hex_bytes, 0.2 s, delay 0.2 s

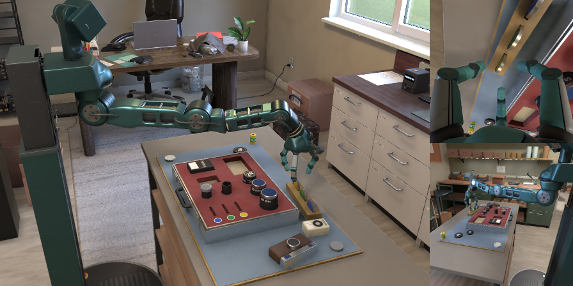R 275 787 1327, 2 100 0, -99 2 -17, 66, tips 0 -41 152, 36 21 152, -36 21 152. Base. Camera 885, -1 45 89, 100 1 0

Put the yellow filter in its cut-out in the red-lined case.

80D8198D28017FD7ABA0A8008658037A77C47FF85F7CE7FF800800800
